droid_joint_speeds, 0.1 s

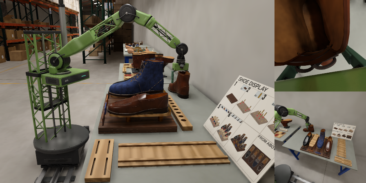R joints -15 55 72 0 53 69, 1011 256 94, 0 0 -100, -81 -58 0, 100. Torso joints 595. Base. Camera 1380 -1245 467, -42 86 -29, 90 44 1

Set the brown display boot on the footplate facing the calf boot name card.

[0.00, 0.01, -0.02, 0.00, 0.02, 0.00, 0.04, -0.001, 0.000, 0.000, 0.00]
